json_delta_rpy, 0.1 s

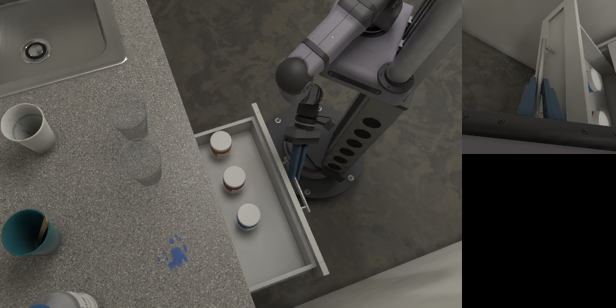R 54 344 34, -21 80 -57, 57 57 59, 13. Camera 110 804 1254, 13 -34 -93, -90 -43 3

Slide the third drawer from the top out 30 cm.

{"arm": {"grip": 0.27}}
